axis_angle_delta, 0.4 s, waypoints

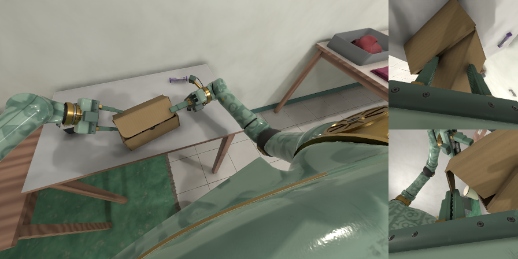R 479 -153 139, 1 100 0, 58 -1 -81, 2. L 567 42 112, 0 -70 -71, 64 -55 54, 57. Base. Camera 141 -37 537, 46 -29 -84, -53 -85 0

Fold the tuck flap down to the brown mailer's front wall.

right position: -0.8 0.1 2.2; rotation: 0.00 1.00 -0.01 29.2; gripper: 3.6
left position: -0.1 -0.1 -0.7; rotation: 0.76 -0.44 -0.47 0.4; gripper: 5.8
base: 0.0 0.0 0.0
